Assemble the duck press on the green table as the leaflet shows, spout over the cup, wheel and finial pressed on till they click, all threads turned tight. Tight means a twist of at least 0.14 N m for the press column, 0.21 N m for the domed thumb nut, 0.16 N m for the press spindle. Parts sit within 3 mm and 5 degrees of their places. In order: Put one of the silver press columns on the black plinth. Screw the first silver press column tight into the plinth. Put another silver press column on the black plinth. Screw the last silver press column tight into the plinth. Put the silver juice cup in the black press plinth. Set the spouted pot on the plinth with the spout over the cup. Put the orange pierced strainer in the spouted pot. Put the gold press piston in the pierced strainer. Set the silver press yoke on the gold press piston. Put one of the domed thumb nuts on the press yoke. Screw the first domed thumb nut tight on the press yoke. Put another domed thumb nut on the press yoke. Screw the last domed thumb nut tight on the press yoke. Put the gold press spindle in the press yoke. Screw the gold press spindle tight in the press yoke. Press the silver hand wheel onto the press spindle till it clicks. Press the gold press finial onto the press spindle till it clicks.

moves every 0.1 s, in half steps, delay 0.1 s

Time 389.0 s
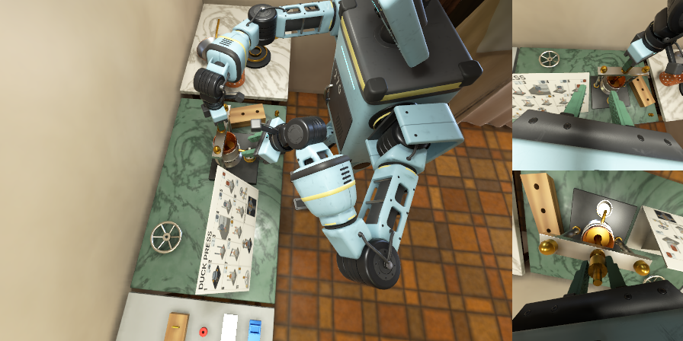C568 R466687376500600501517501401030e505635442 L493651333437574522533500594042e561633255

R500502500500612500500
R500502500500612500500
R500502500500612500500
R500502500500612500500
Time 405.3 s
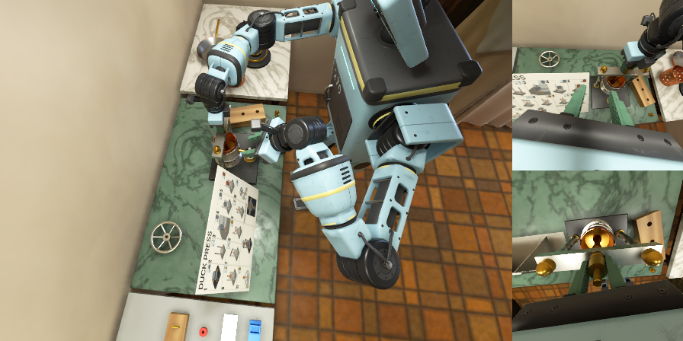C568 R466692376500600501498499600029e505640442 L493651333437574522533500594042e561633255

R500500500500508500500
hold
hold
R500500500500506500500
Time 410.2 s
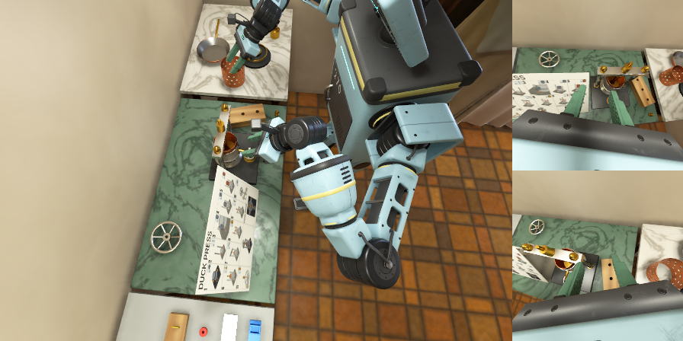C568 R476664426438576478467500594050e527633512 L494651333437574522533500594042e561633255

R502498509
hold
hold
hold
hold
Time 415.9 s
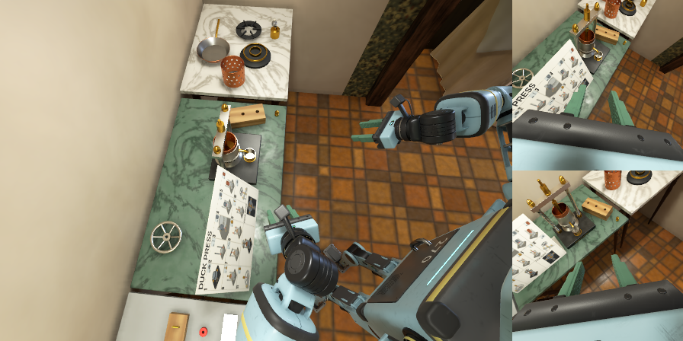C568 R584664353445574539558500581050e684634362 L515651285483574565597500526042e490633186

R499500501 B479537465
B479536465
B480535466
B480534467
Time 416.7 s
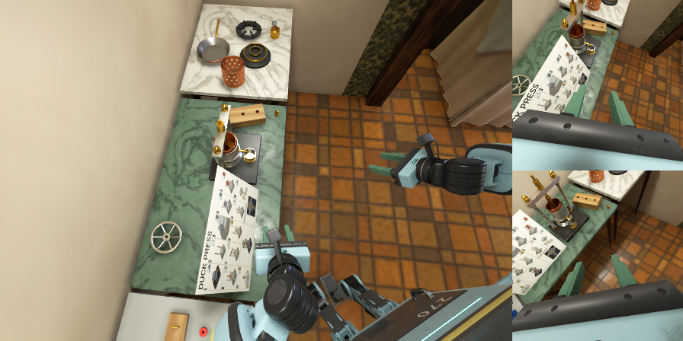C568 R594663325455574550575500567050e695634308 L512651273497574567600500504042e466633182

B483528473
B484527474
B485526475
B486524477
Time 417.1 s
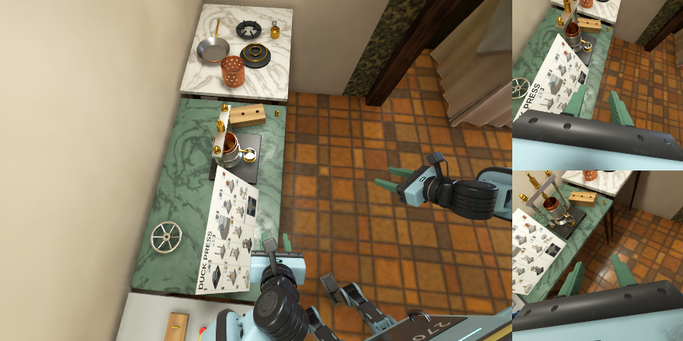C568 R597663315459574553579500561050e695634294 L511651269502574567600500497042e459633182

B487522478
B488521480
B488519481
B489518483
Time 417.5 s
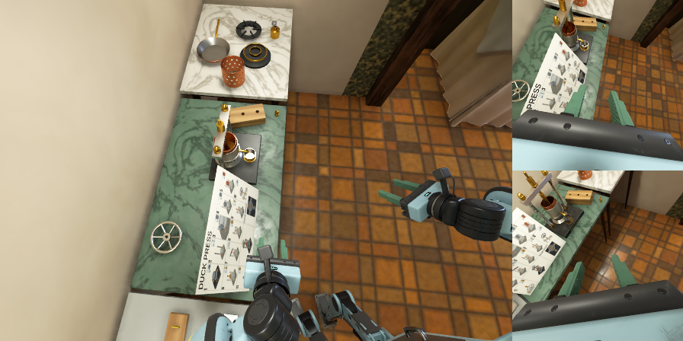C568 R598664305463574556583500555050e695634274 L510651266507574567600500490042e450633182

B490516484
B491514486
B493513488
B494511490
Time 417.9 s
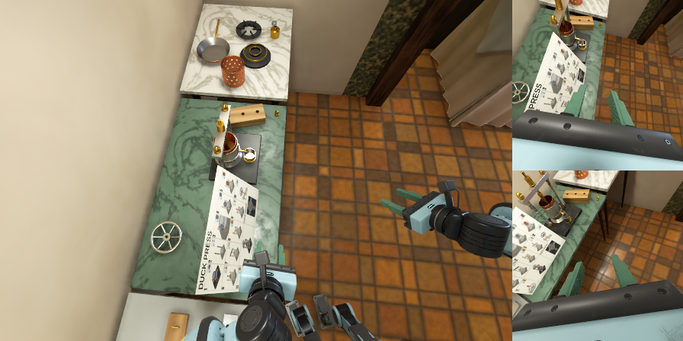C568 R599663299465574557586500552050e694634264 L509651264510574566599500486042e446633183

B494509491
B495507492
B497506494
B498504496
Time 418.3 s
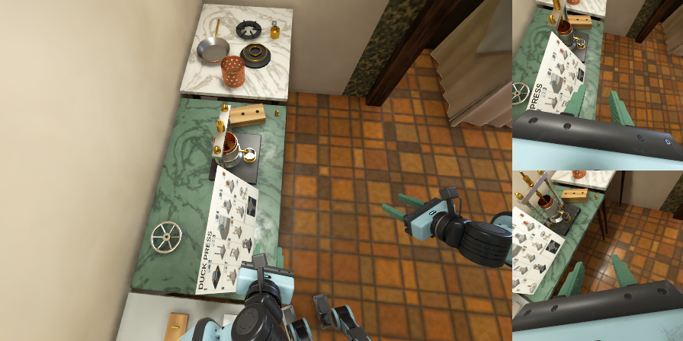C568 R599663296467574558587500550050e693634259 L508651263511574566599500484042e444633183

hold
hold
hold
hold
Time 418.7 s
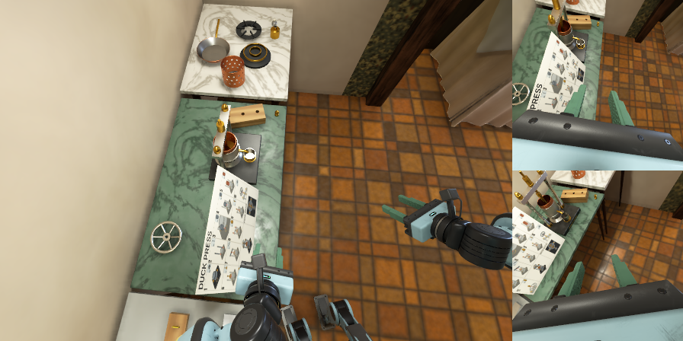C568 R599664295467574558587500549050e693634258 L508651263511574566599500483042e443633183

hold
hold
R500508500e499516504 L499508502e500512506
R499526502498500499500e492556514 L500526504498500499500e499544519
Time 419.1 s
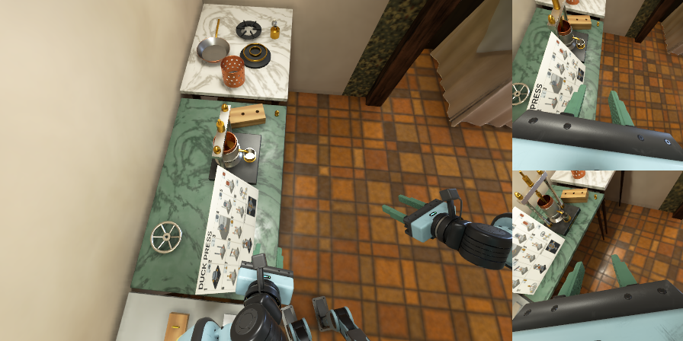C568 R599663295467574558587500549050e693634258 L508651263511574566599500483042e443633183

R499548504496500499500e488594525 L500546504496500499500e498578533
R500556504496500499500e485608527 L499554504496500499500e497592535
R500552500e487604523 L498552499e497588531
R501538498e486588520 L501538498e498574527
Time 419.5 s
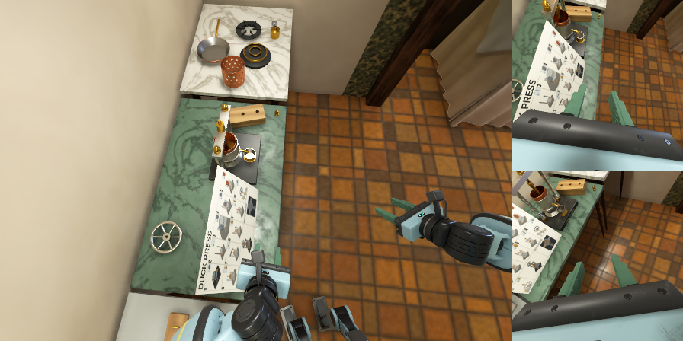C568 R599676296467576556587501549050e690656263 L508663263512576564599499483042e442653190

R501532498502500501500e486578520 L501532498502500501500e500566528
R500530500504500501500e484574519 L501528498504500501500e502566529
R500526500e479574520 L501526498e503566531
R500516500e474568522 L501518498502500501500e505560536
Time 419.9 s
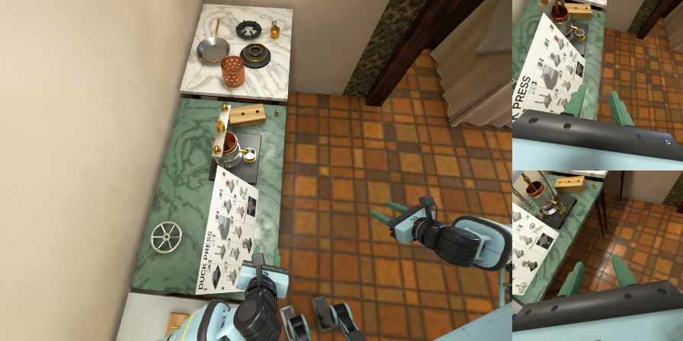C568 R599682295467575557587501549050e688669266 L508669263512575565599499483042e442664195

R501502498502500501500e479544515 L501502498502500501500e507538526
Re490516505 Le504512512
L500498500
hold
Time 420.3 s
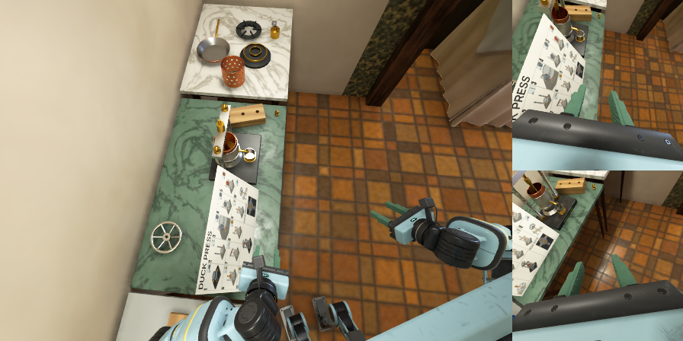C568 R599683295466574558587501549050e684679269 L508670263512574566599500483042e443672200

hold
L487504501500498500500
L471504502500496500500
R500500500 L447506503498492499500
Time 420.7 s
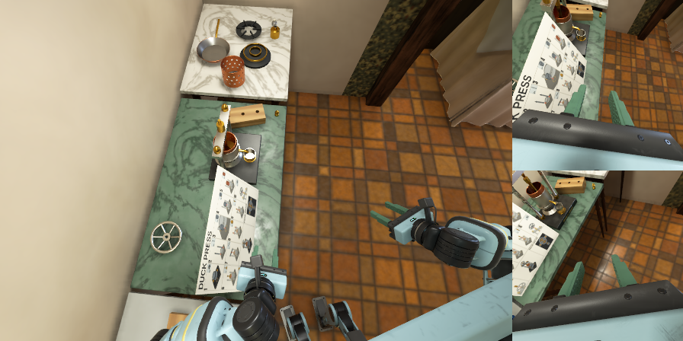C568 R599683295467574558587501549050e685679269 L505671263510574566599500484042e442672197

L422508506496488500500
L405510506497484501500
L396512507497484501500
L392512507496484500500
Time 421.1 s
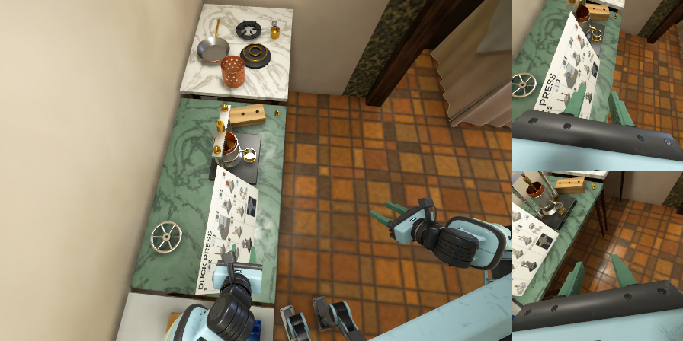C568 R599683295466574558587501549050e685679269 L485673264503576565600500495042e438670181

L392512507496482499503
L392512507496482499500
L394512508497484501500
L394514508497484501500
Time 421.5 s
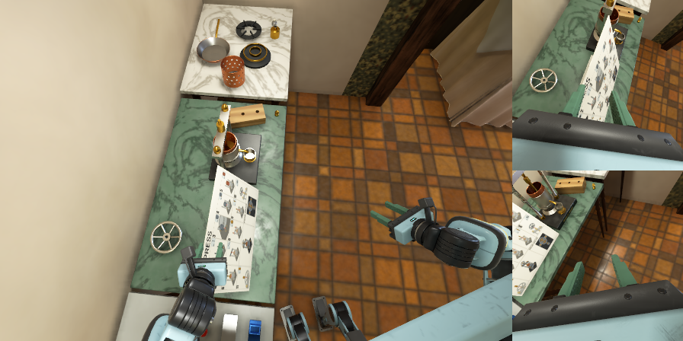C568 R599683295466574558587501549050e685679269 L462675266496578563600500507045e437666168

L395520506496482500500
L396528507496482500500
L400540508497482501500
L408550511498484499500
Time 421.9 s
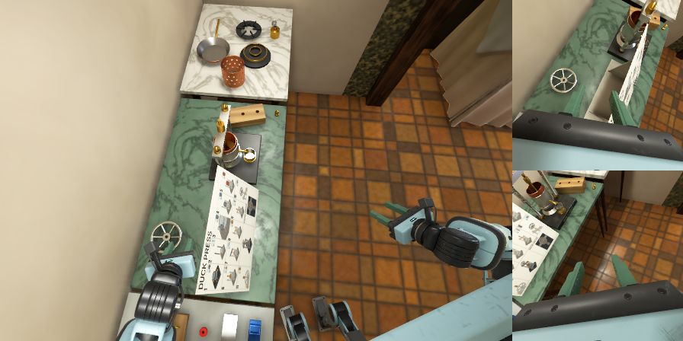C568 R599683295466574558587501549050e685679269 L441680267489579560598500519045e437664164

L414560512496484499500
L422572513496482500500
L433582513497482501503
L444588512498482499500e502520511
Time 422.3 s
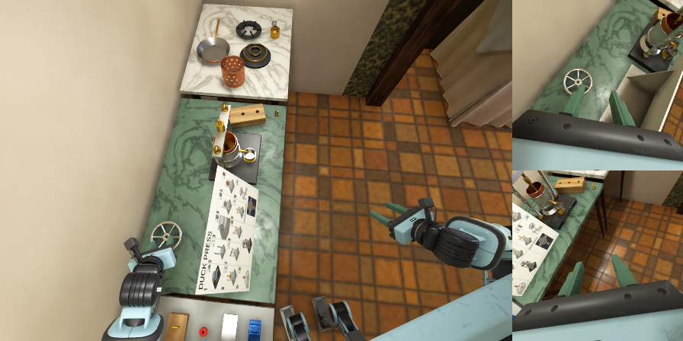C568 R599683295467574558587501549050e685679269 L421696270481581555595500533048e437668165

L453594512498482499500
L459598512498482499500
L465600512496484499500
L470590512498484499500
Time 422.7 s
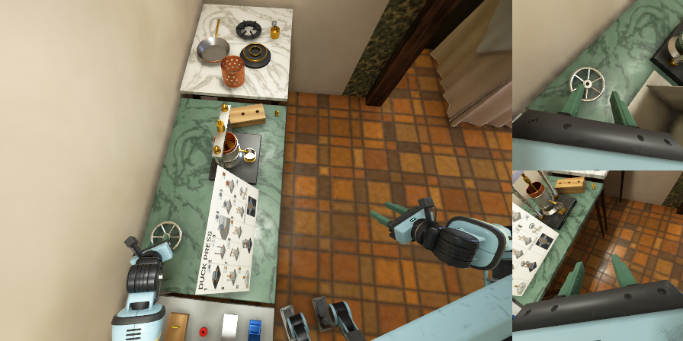C568 R599683295467574558587501549050e685679269 L411717273475583550590500545048e438675169

L472580511498486499500
L480556507498490499500
L490534505500494500500
L496516500500496500500
